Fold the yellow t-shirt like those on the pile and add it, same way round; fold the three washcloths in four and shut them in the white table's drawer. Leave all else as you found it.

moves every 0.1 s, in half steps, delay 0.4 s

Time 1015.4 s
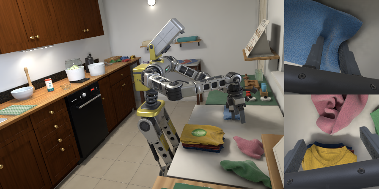C518 R607632502514599498489500401095e527584503 L630674585507599515462517409027e593612640

L505508513
L503510509502500499492
L503508508503500501492
L503508508501500502494
L502508506500498500494
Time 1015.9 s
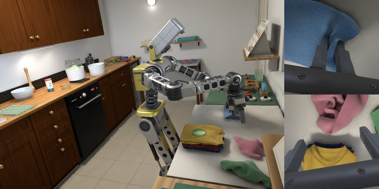C518 R607632502514599498489500401095e527584503 L631674587508598518462520410015e593611640

L500510506500498500494
L499510504
hold
hold
L500502506499500503500
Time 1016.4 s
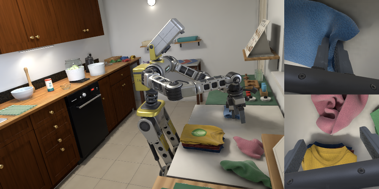C518 R607632502514599498489500401095e527584503 L631674588509598519462521410011e593611640

L500498506
L503494508497498503500
L503488509495498504500
L502484510495498504495
L502482510495498504500
L504478511492498503500
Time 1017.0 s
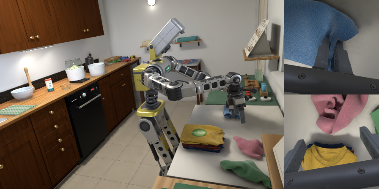C518 R607632502514599498489500401095e527584503 L631673588508598518462520410010e593612642

L507476514492498503500
L507476521491500505500
L509474524489500506500
L510476526489500504500
L510478526489500504500
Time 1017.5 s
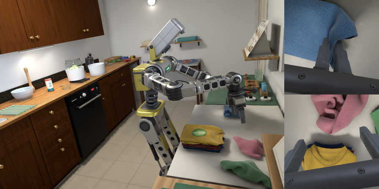C518 R607632502514599498489500401095e527584503 L632668591505599514463515408008e596612647

L511480526487500505500
L511482526485500505500
L511486526485500505500
L509490524488500507500
L508492523488500507500
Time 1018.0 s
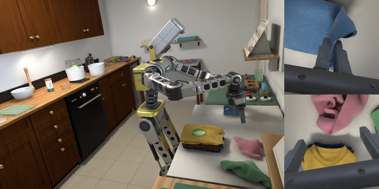C518 R607632502514599498489500401095e527584503 L635662597501600504463505407008e599613658

L507492521489500504500
L506494517491500503500
L505496515491500503500
L505496513491500503500
L504498511494500502500
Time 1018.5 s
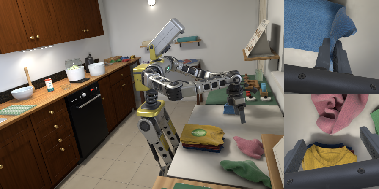C518 R607632502514599498489500401095e527584503 L638658604496600492464491407007e601614668

L502500506496500501500
hold
hold
L502500506496500501500
L503500509492500503500
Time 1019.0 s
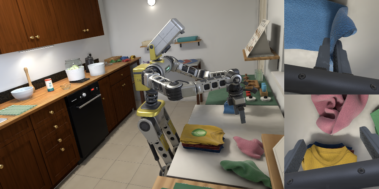C518 R607632503514599498489500401095e527584503 L639657608493599485464483408007e600615674

L505502513489500504500
L505504515487500505500
L506506517485500505500
L507506521483500506500
L509508524481500507500
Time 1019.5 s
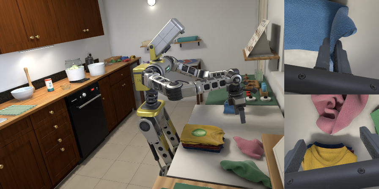C518 R607632502514599498489500401095e527584503 L640657609492598482464480409007e600615675

L510510526479500507500
L508514527477500508500
L510516526477500508500
L510518526477500508500
L507520525477500508500
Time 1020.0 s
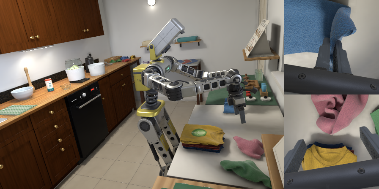C518 R607632502514599498489500401095e527584503 L642658614487594468466466413007e598618682

L506520521479500507500
L505518519481500507500
L505516515485500505500
L505516513487500505500
L503514509489500504500
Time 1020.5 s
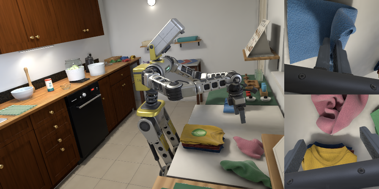C518 R607632502514599498489500401095e527584503 L644662621481585451469448421007e595621689

L501510508491500503500
L501506504
L501502502
hold
hold
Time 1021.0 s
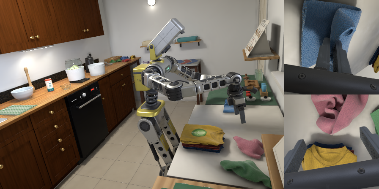C518 R607632502514599498489500401095e527584503 L645667626476576440472435429007e593623690

L499496496501500502511
L498494494501500502519
L498492494
L501494502
L505498513
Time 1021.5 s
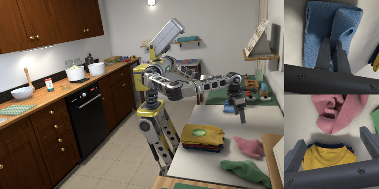C518 R607632502514599498489500401095e527584503 L646668626475574438473433431007e593623690

L508502523
L510504528
L512504534
L515504535
L514500533
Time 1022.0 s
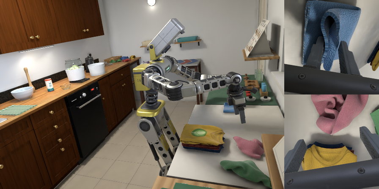C518 R607632502514599498489500401095e527584503 L646667627475574438473433431026e593623690

L512496532
L511490530
L510478526
L507464521
L505450515e506480521
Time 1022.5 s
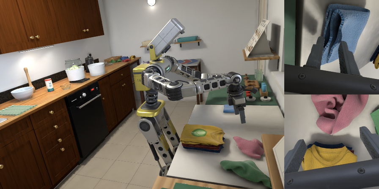C518 R607632502514599498489500401095e527584503 L650667636475574438473433431026e594621691

L504446511
L502466506
L500488500
hold
hold
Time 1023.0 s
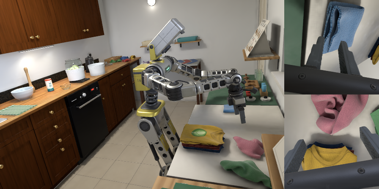C518 R607632502514599498489500401095e527584503 L652658642475574438473433431026e596617695

R498512513500508500500e497498499
R493524528501518502500
R490536542501524504500
R488542549501528504495
R489540546501526504500
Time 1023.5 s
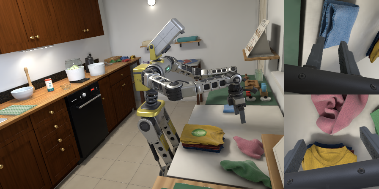C518 R607632502514599498489500401095e527584503 L652655642475574438473433431026e596615696

R491530535503522501500
R494516519
hold
R500500500501500502500
hold
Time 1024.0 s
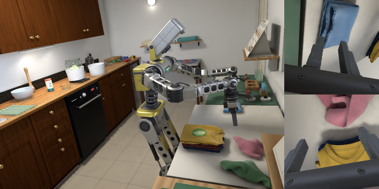C518 R604642514510599496466500406090e527587503 L652655642475574438473433431026e596615696

hold
R500500500500494500500
R502500499500490500500
R502500499500488500500
R502502499500486500500
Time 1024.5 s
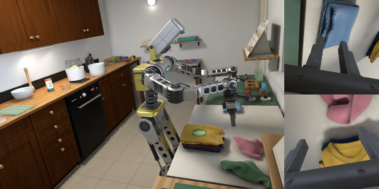C518 R604644516510599497463500407090e528588504 L652655642475574438473433431026e596615696

R502502499499486503500
R504502499499484503500
R504502499500482500500
R504504499500480500500
R503504497499478503500
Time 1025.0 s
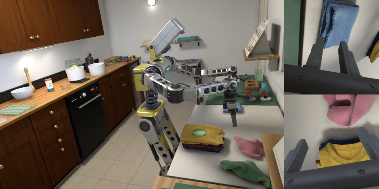C518 R604644515510599497471500404090e528588504 L652655642475574438473433431026e596615696

R504506499499476503490
R504506499501474502500
R504508499501472502500
R505510496499472503500
R505512496499470503500e510496505
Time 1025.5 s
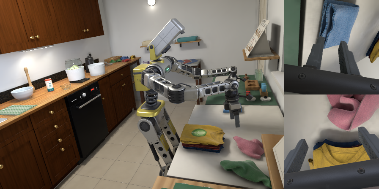C518 R605645515508600499491499400090e529589504 L652655642475574438473433431026e596615696

R504514499499468503500
R506514498498466501491
R505516496501466502500
R505516496501466502500
R504516499499466503500
